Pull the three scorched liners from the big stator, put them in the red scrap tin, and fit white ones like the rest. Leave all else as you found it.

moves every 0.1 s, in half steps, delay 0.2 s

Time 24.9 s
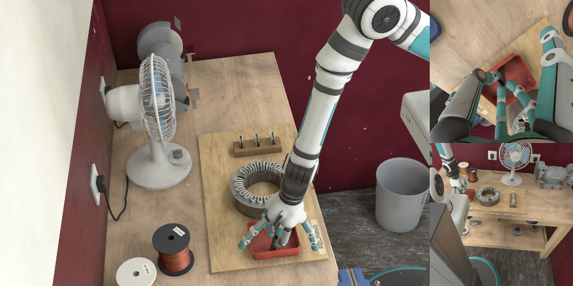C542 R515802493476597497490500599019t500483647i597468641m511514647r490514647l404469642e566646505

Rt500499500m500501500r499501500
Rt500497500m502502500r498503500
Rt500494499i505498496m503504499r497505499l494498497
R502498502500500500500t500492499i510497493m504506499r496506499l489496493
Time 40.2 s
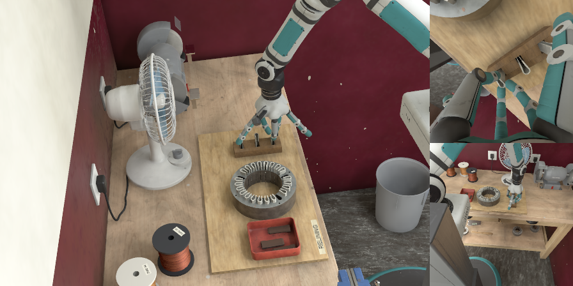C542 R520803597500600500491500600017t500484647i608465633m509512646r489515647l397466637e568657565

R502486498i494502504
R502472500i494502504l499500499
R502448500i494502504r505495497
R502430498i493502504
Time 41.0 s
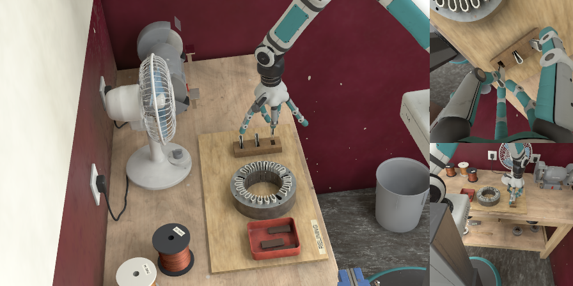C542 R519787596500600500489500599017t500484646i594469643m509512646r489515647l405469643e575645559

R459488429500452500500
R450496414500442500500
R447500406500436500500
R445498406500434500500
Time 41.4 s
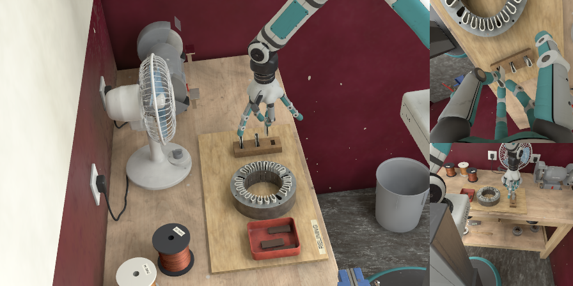C542 R512782584500600501461500592017t500484646i590470645m509512646r490515647l405469643e572644551

R447496408498436500500
R450498414498442500500
R459502429500452502500
R470508448500464502500
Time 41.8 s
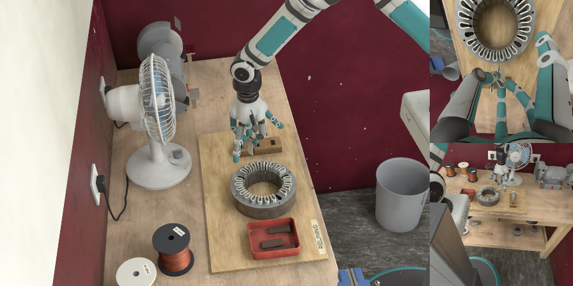C542 R500782564501600500422500563017t500484646i590470645m509512646r490515647l405469643e566646542

R484518469498478500500
R495528486498490500500
R498530496i499501500m495496497
R500524500
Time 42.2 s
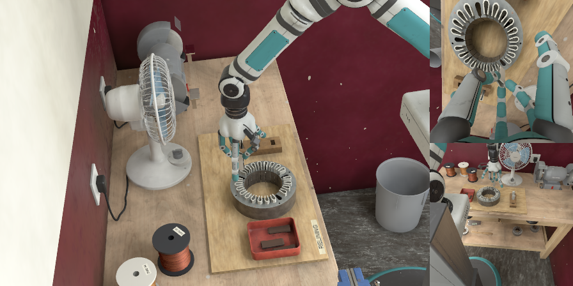C542 R494785554501600500410500543017t500484646i590470645m509512646r490515647l405469643e562649539

R502512500
hold
R504500500
hold
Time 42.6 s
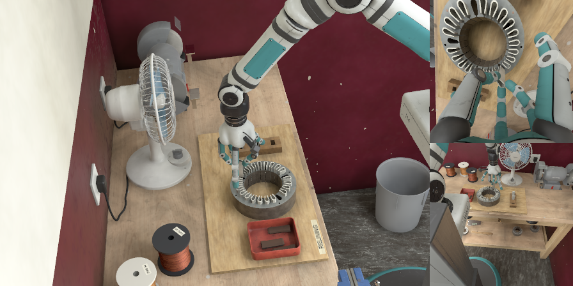C542 R493789553500600500410500543017t500484646i589471645m509512646r489515647l405469643e561651539

hold
hold
R502498502500498500500
hold
hold
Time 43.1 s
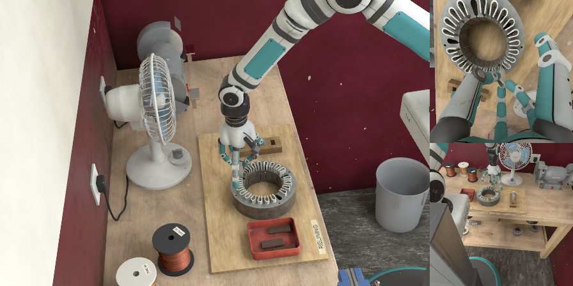C542 R494789553500600500410500543017t500484646i589471645m509512646r489515647l405469643e561651539

hold
R502500500502492500500
R502504500504484498500
R502508500504488498500
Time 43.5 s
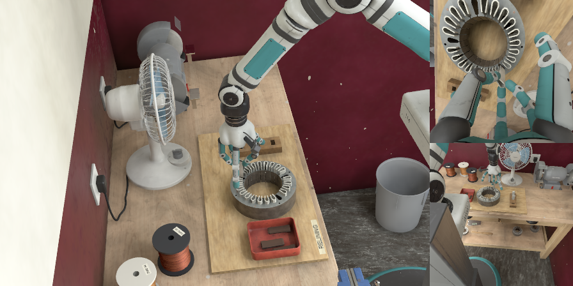C542 R494790554500600501408500540017t500484646i589471645m509512646r489515647l405469643e561651539

R502508500
R502508500
R502506500
R502504500
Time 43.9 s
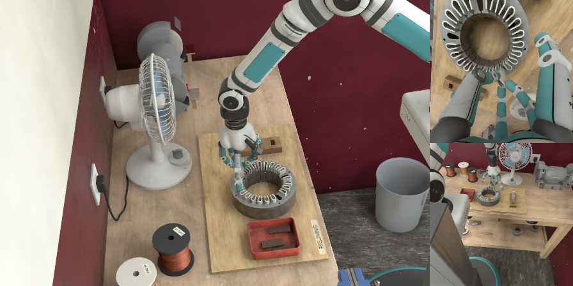C542 R494792554501600502406500535017t500484646i589471645m509512646r489515647l405469643e560653538

hold
hold
hold
R502508500
R502518500
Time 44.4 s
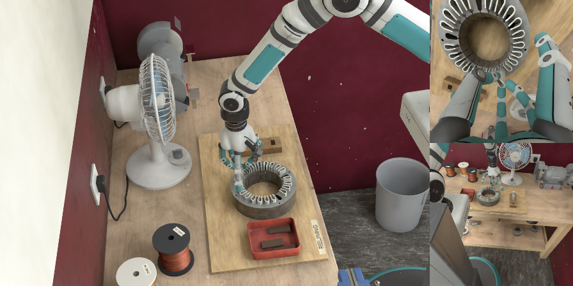C542 R494792553501600502406500535017t500484646i589471645m509512646r489515647l405469643e559653538

R502528500
R500532500
R502530498
R502524498
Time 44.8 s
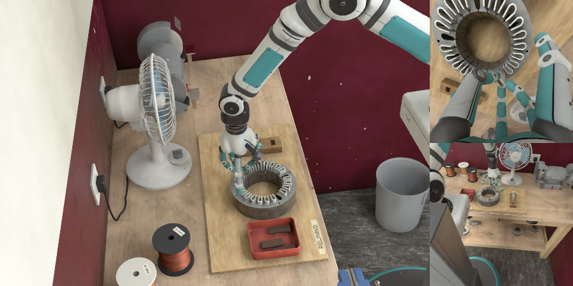C542 R494797553501600502406500535017t500484646i589471645m509512646r489515647l405469643e557657539

R502518500
R502514500t500504498m497497498r504496497l496499498
Rt500501499m499499499r502499499l499499499
R502498500t500499500m501500500r500501500l501500500
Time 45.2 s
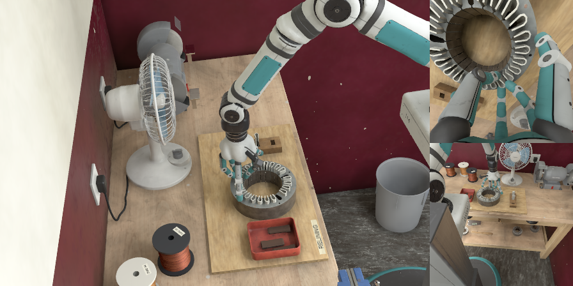C542 R494803553501600502406500535017t500484646i589471645m508513646r489515647l405469643e555660539

Rl501500501
Rm501501500r500501500l503501502
Rt500499500m502501500r499501500
Rt500497500i504499498m504504500r498503500l498499499
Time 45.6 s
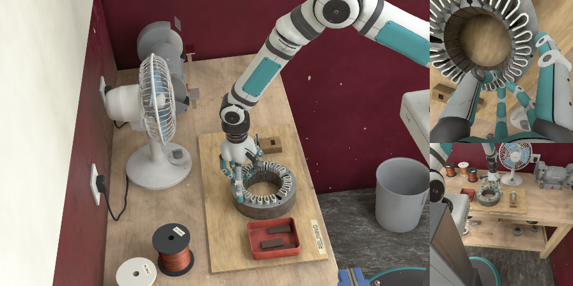C542 R494803553501600502406500535020t500482647i589471645m509514646r489516647l405469643e555660539

Rt500492500i511496494m507507500r496505500l491497494
Ri516495491m508509500r496505500l488496491
Ri515495490m507508500r498503500l492497494
Ri513496491m502503501l491497492
R502496500i509497493m499499501l491497492
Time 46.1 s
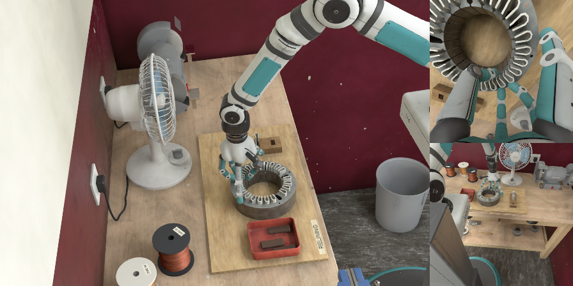C542 R494803553501600502406500535035t500475647i601467639m515521646r485521647l398467639e555660539

R502488502i506498495l493498494
R502474502498500502500
R504456504498502502500l496499497
R507444511498506500500i501499498
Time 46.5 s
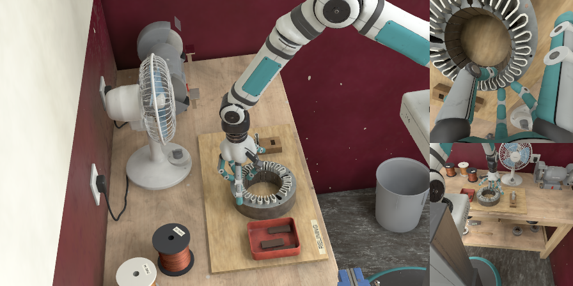C542 R493801553501600502406500535036t500474647i612464630m516522647r485521647l394466636e556658539

R510452525498520500500i502499498l496499497
R515472543498534500500l496499496
R523488566498548500500i503499497l496499496
R528496582500560500500i501500499
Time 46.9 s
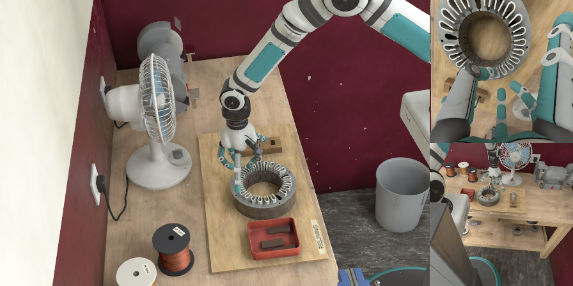C542 R495792557500600501411500545036t500474647i611464631m515521647r485521647l391465633e561652542

R533498595500570500500
R535500601500576500500i502500498l499499499
R535500599500574500500
R533502591502568500500
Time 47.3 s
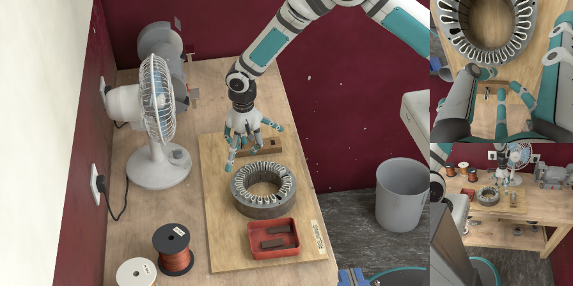C542 R501791576500600500441500581036t500474647i611464631m515521647r485521647l388464630e564652552

R527510572502556500500i503499497
R520522554500542500500
R512526529500524500500
R505522512i502499498
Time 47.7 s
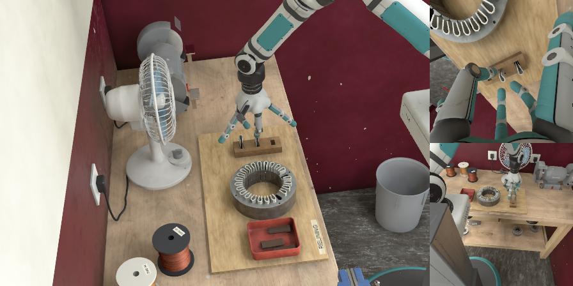C542 R507793594500600500484500599036t500474647i611464631m515521647r485521647l387463629e566655561

R504514500502502500500
Ri501499499
R502498498
hold
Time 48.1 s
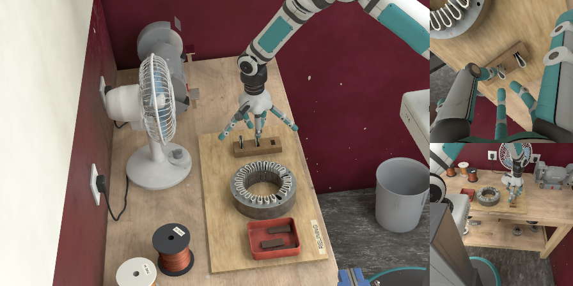C542 R508797596500600500492500600036t500474647i613464629m515521647r485521647l387463629e565658562

Rt500501500m499499500r500499500
R502504498r501499500
R500510498
R500516498
R502520498
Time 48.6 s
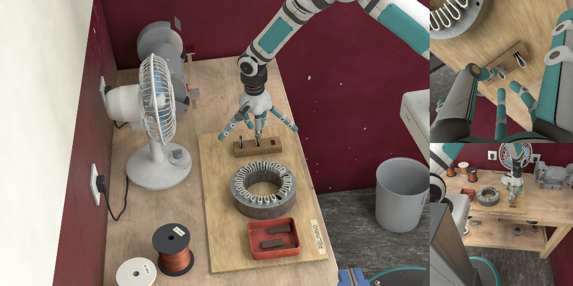C542 R508798596500600500492500600034t500475647i613463629m515520647r485521647l387463629e565659562

R502518498
R502512500t500502500m499498500r501498500
R502506500t500505500m497495500r503495500
R502502498t500505500
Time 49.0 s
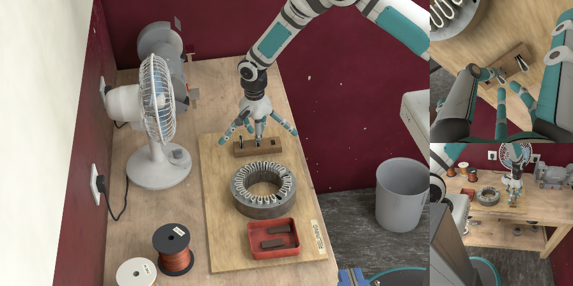C542 R507802596500600500492500600033t500475647i613463629m514520647r486520647l387463629e563661563

R502500498t500505500m496495500r503495500
Rt500505500m496495500r504495500
Rt500505500m496495500r504495500
Rt500501499r502497499
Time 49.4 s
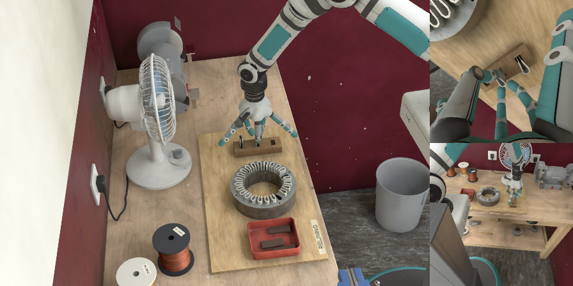C542 R507803596500600500492500600022t500481647i613463629m511515647r489515647l387463629e563662563

Rt500504497i499500501m497497497r502497497l501501501
Rt500507495i496501503m496495495r504495495l506502505
Rt500509496i493503507
Rt500507497i494502505r505495497l506502505
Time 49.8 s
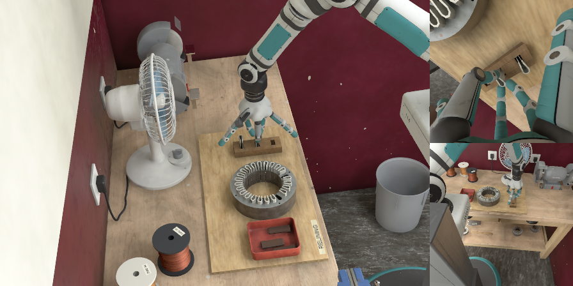C542 R507803596500600500492500600018t500482647i613463629m510513647r490513647l388464630e563662563

Ri494502505m496495497l506502505
Ri494502505l506502505
Ri494502505l506502504
Ri494502504l506502504
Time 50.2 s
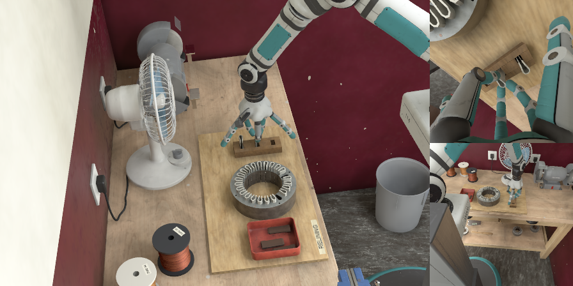C542 R507803596500600500492500600017t500483646i605466636m510513646r490513647l395466636e563662563

R502498498i497501502m495495497l506502504
Rl507502504
Ri497501502l507502504
hold
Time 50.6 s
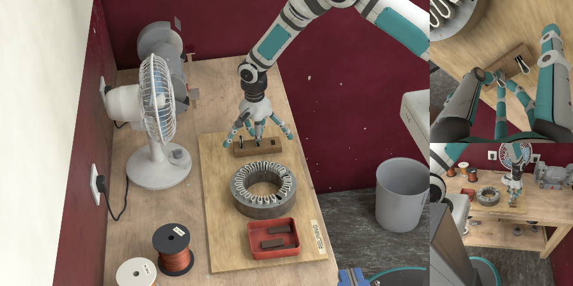C542 R507803596500600500492500600017t500483646i599468640m510513647r490513647l402468641e563662563

Rl505502502
hold
R502490498
R502480498
